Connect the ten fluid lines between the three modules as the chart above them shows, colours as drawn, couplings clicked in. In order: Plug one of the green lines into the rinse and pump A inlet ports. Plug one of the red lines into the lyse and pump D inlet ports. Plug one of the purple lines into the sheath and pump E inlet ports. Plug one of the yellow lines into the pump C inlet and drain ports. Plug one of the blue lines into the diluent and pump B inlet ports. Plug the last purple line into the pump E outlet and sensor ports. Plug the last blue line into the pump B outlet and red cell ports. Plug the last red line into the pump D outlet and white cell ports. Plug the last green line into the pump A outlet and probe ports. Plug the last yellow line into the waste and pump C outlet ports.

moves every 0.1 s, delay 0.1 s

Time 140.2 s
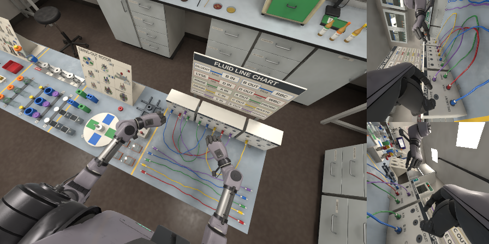C569 R538693292507559580439439550010t515529624i522564626m505543574r489540566l473538559e517653173 L466692325529567569404522519011t514472624i522435625m505456574r489460566l473463559e395646228

B471471500
B476476500
B488487500
hold
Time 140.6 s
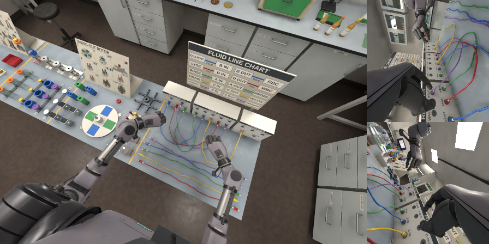C570 R538693291507559580439439550010t515529624i522564626m505543574r489540566l473538559e517653174 L466692324529567568404522519011t514472624i522435625m505456574r489460566l473463559e395646228

hold
hold
hold
hold
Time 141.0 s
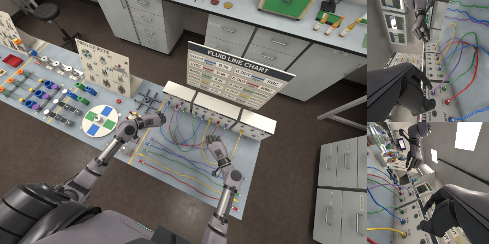C569 R538693291507559580439439550010t515529624i522564626m505543574r489540566l473538559e518653173 L466692325529567568404522519011t514472624i522435625m505456574r489460566l473463559e396646227

R516506484498500495500i500499500 L492509490500498500500
R530513467496501490500t500501500 L485517480500496500500t501498500i500501500
R533515462497509491500 L486519476502492498500t501493499i499506499m500500499r500499498l500500499
R525512471500519496500 L489513483505488495500t501500500i500500501m500501500r500499500l500500501
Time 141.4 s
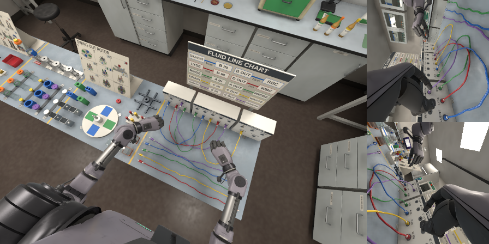C569 R548697281516561577436447555009t515529624i522563626m505543574r489540566l473538559e523653163 L462697319526566571404523514008t515470624i522437625m505456574r489460566l473463559e393644221

R521510475501524498500 L491511487505484494500t501495499i500504499m500500499r500500499l500500499
R520510475501525498500 L492511488505483494500t500503501i500498501m500500501r500500501l500500501
R521509476500525498500 L495510489504483494500
R520509478499525499500 L494509490503483495500
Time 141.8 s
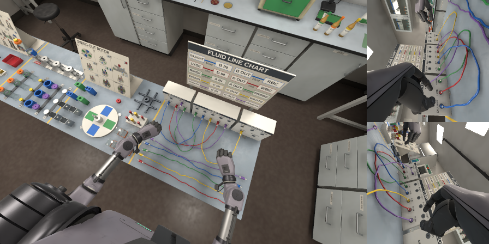C569 R558701270543560568457448574009t515530624i522563626m505543574r489540566l473538559e517650153 L458702314513559580405532492008t515470624i522438626m505456574r489460566l473463560e395644209

R520509479498525499500 L495509491503483496500i500499500
R521509479498525499500 L496509491502482497500
R521512478496527499500 L495511490501478497500
R522514477494527500500 L495513489500475497500
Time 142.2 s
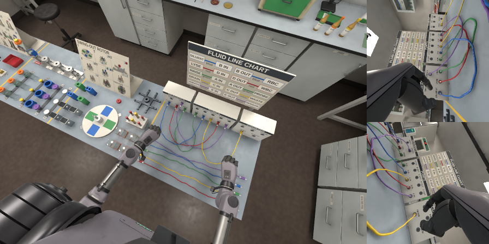C569 R566704261561561550481450584009t515530624i522563626m505543574r489540566l473538559e513648150 L455705311498557582411536472009t515471625i522437626m505456574r489460566l473463560e401645203

R521514478494526500500 L494514490500473498500
R521514480493525499500 L495514491499473499500
R520515482491523499500 L496514492497474500500
R519517482490523499500 L495515492495474502500
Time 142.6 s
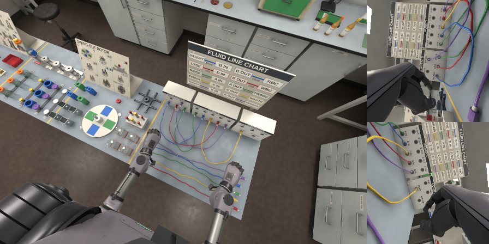C569 R576710250574564519514458590009t515530624i522563626m505543574r489540566l473538559e508647153 L452711307468558575429538440009t515471625i522437626m505456574r489460566l473463560e416647194

R520517483489521499500 L496516492493475503500
R520517484488520500500 L496516493492476505500
R518515486489517500500 L497515494492480505500
R513512489490513500500 L498512495493485504500
